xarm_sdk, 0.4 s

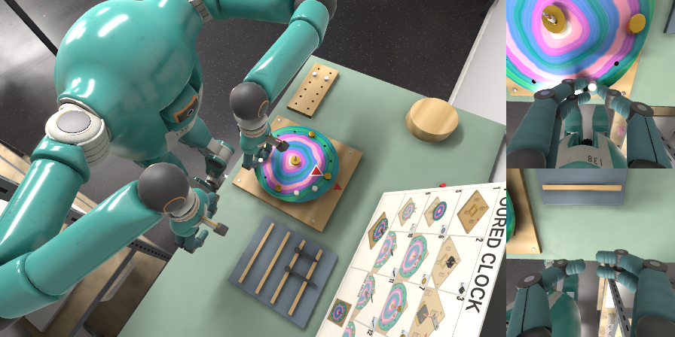R 386 -266 973, 1 1 -100, 0 -100 -1, 13, tips 0 -16 128, 12 15 130, -12 15 130. L 397 -42 908, 0 0 -100, -9 -100 0, 11, tips 0 18 145, 12 -12 147, -12 -7 145. Base. Camera 605 -329 1594, -27 33 -90, 88 46 -10
right.set_servo_cartesian([385.7, -266.0, 972.5, -179.5, -0.4, 0.1])
right.set_gripper_position(89)
right.move_thumb(0.0, -15.5, 128.3)
right.move_index(11.5, 14.6, 129.6)
right.move_middle(-11.5, 15.0, 129.6)
left.set_servo_cartesian([396.9, -41.7, 907.9, -179.7, -0.1, -5.1])
left.set_gripper_position(74)
left.move_thumb(0.0, 18.5, 145.1)
left.move_index(11.5, -12.1, 146.8)
left.move_middle(-11.5, -7.0, 145.2)
base.move(0.0, 0.0, 0.0)

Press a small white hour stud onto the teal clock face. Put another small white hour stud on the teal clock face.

right.set_gripper_position(100)
right.move_thumb(0.0, -16.5, 129.3)
right.move_index(11.5, 15.6, 130.6)
right.move_middle(-11.5, 16.0, 130.6)
left.set_servo_cartesian([396.9, -41.6, 914.9, -179.7, 0.0, -5.1])
left.set_gripper_position(77)
left.move_thumb(0.0, 16.5, 145.1)
left.move_index(11.5, -15.1, 146.7)
left.move_middle(-11.5, -8.3, 145.3)
